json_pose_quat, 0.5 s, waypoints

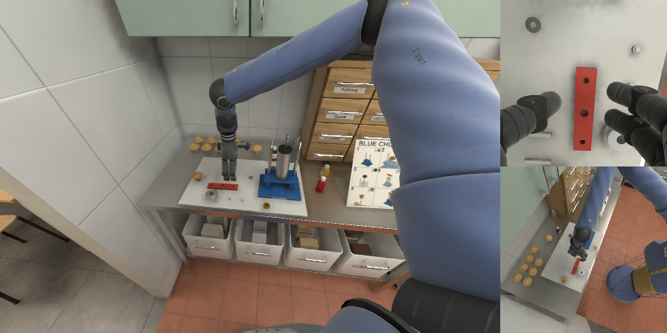R 712 -82 115, -1 -1 -100, -94 34 1, 44, tips 0 -34 177, 15 32 178, -15 33 178. Base. Head -14 40. Camera 140 -25 632, 74 -18 -65, -24 -97 0
{"arm": {"position": [0.712, -0.082, 0.115], "rotation": [0.008, 0.576, -0.818, 0.000], "gripper": 0.044, "thumb": [0.000, -0.034, 0.177], "index": [0.015, 0.032, 0.178], "middle": [-0.015, 0.033, 0.178]}, "base": [0.000, 0.000, 0.000], "head": [-0.244, 0.698]}

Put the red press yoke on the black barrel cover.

{"arm": {"position": [0.717, -0.062, 0.062], "rotation": [0.002, 0.572, -0.820, 0.000], "gripper": 0.045, "index": [0.015, 0.033, 0.178], "middle": [-0.015, 0.033, 0.179]}}
